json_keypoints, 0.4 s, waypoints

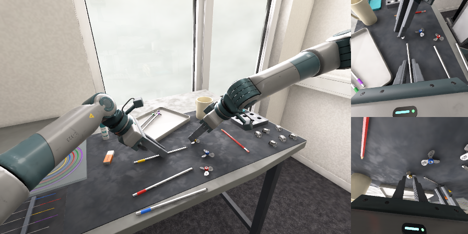R 632 -214 28, 58 18 -79, -30 95 0, 26. L 635 -68 20, -13 -63 -77, -98 20 0, 18. Camera 197 164 409, 74 -49 -46, -57 -82 -3
{"right": {"points": [561.7, -236.0, 122.4, 638.6, -235.6, 27.6, 624.9, -192.2, 27.6]}, "left": {"points": [650.3, 7.1, 112.4, 616.6, -64.4, 20.2, 653.7, -71.8, 20.1]}}

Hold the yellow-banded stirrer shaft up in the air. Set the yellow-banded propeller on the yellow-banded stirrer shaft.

{"right": {"points": [561.9, -234.7, 119.7, 638.9, -234.2, 24.9, 625.2, -190.8, 24.9]}, "left": {"points": [650.2, 6.3, 109.5, 616.2, -65.0, 17.3, 653.2, -72.5, 17.2]}}
